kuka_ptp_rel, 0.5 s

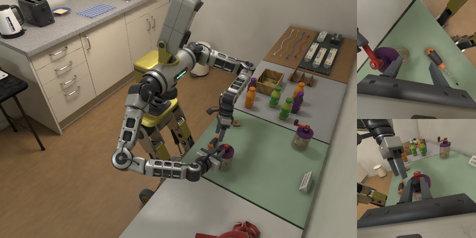R joints 26 57 -40 100 -45 55 -84, 420 -139 161, 11 96 -24, 99 -11 0, 20. L joints 74 24 -85 111 -103 76 -59, 358 -22 129, 0 -30 -95, -57 78 -24, 70. Torso joints 395. Base. Camera 701 -888 1079, -41 61 -68, 83 56 0

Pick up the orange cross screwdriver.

L: PTP_REL {A1 -13.66, A2 12.98, A3 3.11, A4 10.65, A5 -8.73, A6 -9.05, A7 42.04}
